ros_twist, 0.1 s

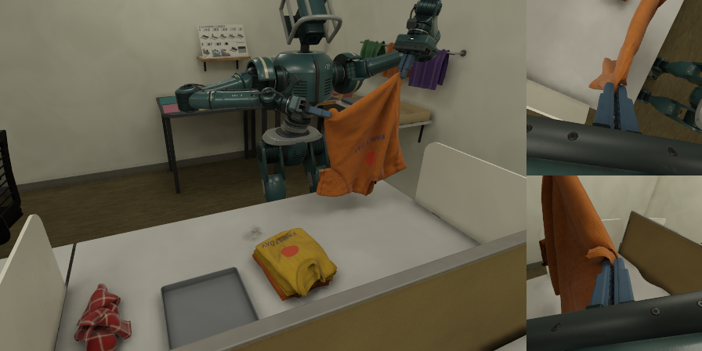R 450 -126 407, 69 71 -16, 69 -57 45, 3. L 469 132 522, 9 -36 -93, -97 -23 -1, 4. Base. Camera 1319 -682 706, -83 32 -46, 36 93 0

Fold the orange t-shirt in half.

right_twist: {linear: {x: -0.026, y: -0.028, z: 0.045}, angular: {x: 0.15, y: 0.45, z: 0.21}}
right_gripper: {position: 0.005}
left_twist: {linear: {x: -0.041, y: 0.008, z: -0.015}, angular: {x: 0.03, y: 0.07, z: -0.21}}
left_gripper: {position: 0.000}
cmd_vel: {linear: {x: 0.000, y: 0.000}, angular: {z: 0.00}}
